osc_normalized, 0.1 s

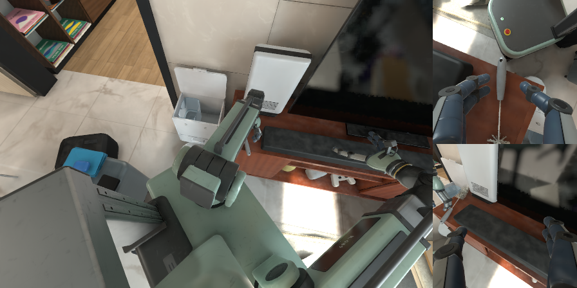R 605 18 860, 30 78 -56, 96 -25 16, 126, tips 0 -75 146, 12 74 147, -12 74 147. L 359 320 662, -17 -27 -95, -90 42 4, 50, tips 0 34 146, 12 -33 147, -12 -33 147. Camera -6 74 1474, 24 35 -91, 83 -55 1

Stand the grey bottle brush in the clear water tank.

[0.000, 0.000, 0.000, 0.000, 0.000, 0.000, -1.00, 0.000, 0.000, 0.000, 0.000, 0.000, 0.000, 0.000, 0.000, 0.000, 0.002, -0.009, -0.051, 0.007, -0.014, 0.000, 0.23, 0.000, -0.016, 0.000, 0.000, 0.017, 0.000, 0.000, 0.017, 0.000]
